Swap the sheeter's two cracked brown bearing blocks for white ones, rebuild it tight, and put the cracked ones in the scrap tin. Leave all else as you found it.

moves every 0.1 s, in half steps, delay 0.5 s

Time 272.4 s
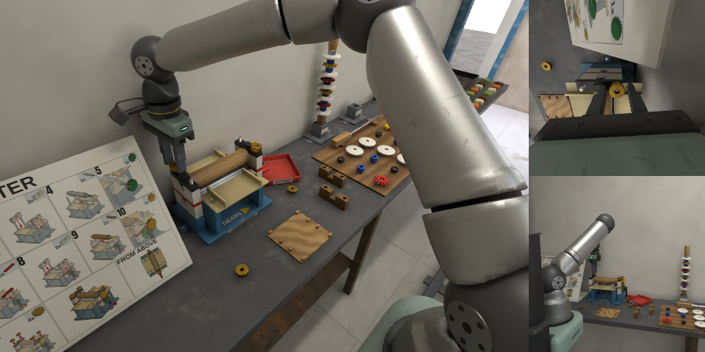C538 R453596386500600500418500558036e537513362

hold
R500500500
hold
R500500500500508500500
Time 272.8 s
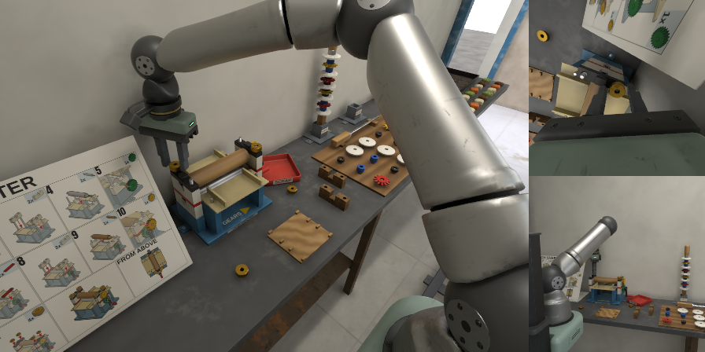C538 R453596385500600500405500532036e539516364

R500502500500540500500
R500502500500576500500
R500502500500596500500e489480483
R500502500500604500500
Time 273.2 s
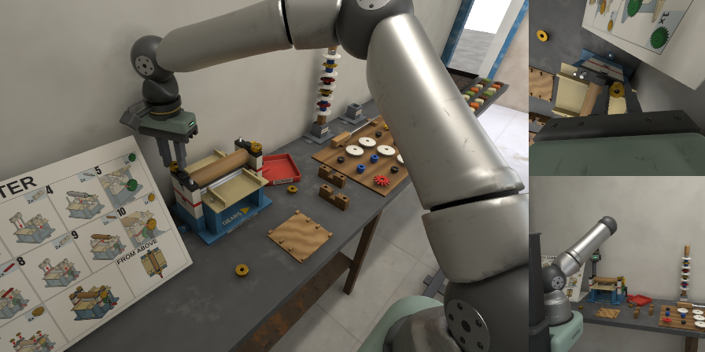C538 R453596386500600500405500532025e539516364

R500502500500606500500
R500502500500608500500
R500502500500608500500e485482479
R500502500500608500500
